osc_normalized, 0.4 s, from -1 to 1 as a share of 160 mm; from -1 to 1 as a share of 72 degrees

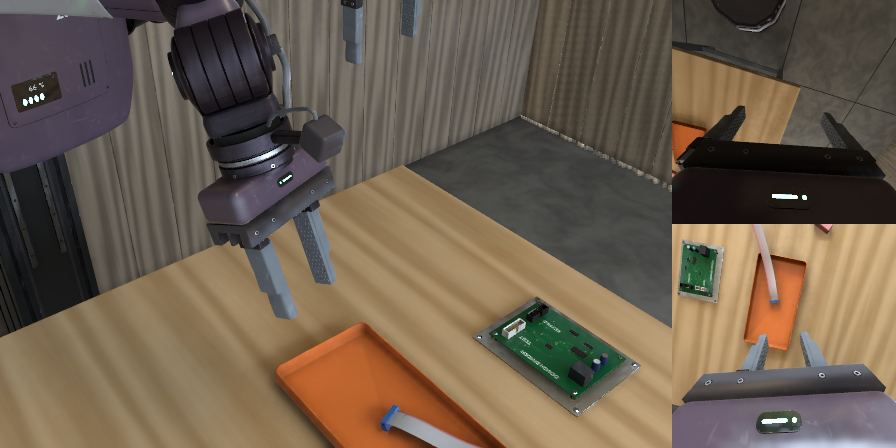R 686 -101 150, 34 3 -94, 7 -100 -1, 46. L 481 282 212, 0 0 -100, 0 100 0, 110. Camera 1022 -454 570, -52 62 -58, 76 65 0

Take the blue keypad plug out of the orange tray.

[0.435, 0.171, -0.304, 0.002, -0.094, 0.023, 0.16, 0.000, 0.000, 0.000, 0.000, 0.000, 0.000, -1.00]
